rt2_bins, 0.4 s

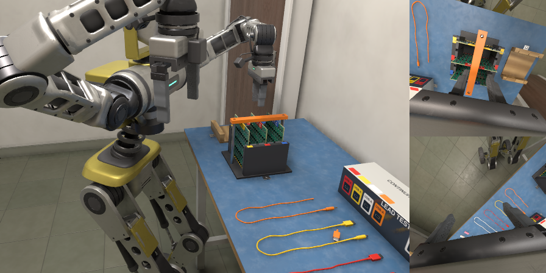R 293 -317 404, 0 0 -100, 0 100 0, 110. L 327 210 235, 0 0 -100, -57 82 -1, 40. Base. Camera 532 -815 617, -32 83 -45, 93 37 2

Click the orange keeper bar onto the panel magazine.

0 128 128 128 128 128 128 0 73 150 162 128 128 128 162 128 128 128
